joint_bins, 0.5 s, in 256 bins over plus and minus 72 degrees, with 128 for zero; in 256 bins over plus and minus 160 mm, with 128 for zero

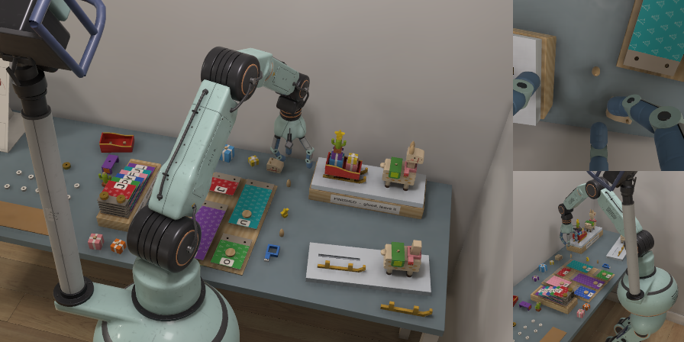R joints 16 38 86 3 48 -88, 526 -156 113, -1 0 -100, 34 94 0, 55, tips 0 -70 146, 16 9 147, -16 10 147. Torso joints 272. Base. Camera -800 -402 1354, 69 18 -70, 25 -97 -1

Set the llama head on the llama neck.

114 144 112 125 128 121 100 128 128 128 128 128 128 128 128 128 128 128 128 128
